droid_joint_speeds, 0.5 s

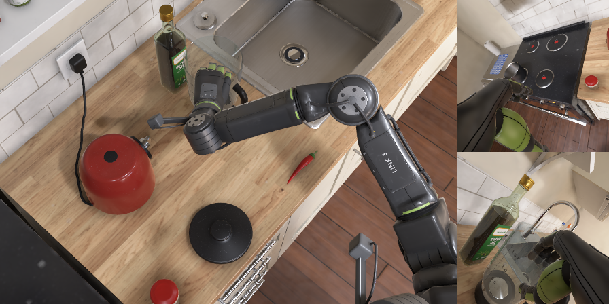R joints -42 124 19 82 -121 91 -65, 442 -663 175, -8 -46 -88, -13 -88 47, 41, tips 15 19 124, 21 75 126, 4 75 125, -12 76 122, -27 78 109. L joints 144 7 -81 81 105 -103 77, 358 -51 446, 0 0 -100, -100 0 0, 96, tips 15 12 123, 21 -106 124, 4 -106 125, -13 -107 122, -28 -104 102. Torso joints 429. Camera 458 67 1287, -4 -45 -89, -100 7 1

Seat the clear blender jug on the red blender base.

[0.00, 0.00, 0.00, 0.00, 0.00, 0.00, 0.00, 0.72, 0.000, 0.013, 0.000, 0.000, -0.021, 0.000, 0.000, -0.016, 0.000, 0.000, -0.017, 0.000, 0.000, -0.014, 0.000, 0.00, 0.00, 0.00, 0.00, 0.00, 0.00, 0.00, 0.00, 0.000, 0.000, 0.000, 0.000, 0.000, 0.000, 0.000, 0.000, 0.000, 0.000, 0.000, 0.000, 0.000, 0.000, 0.000, 0.000]
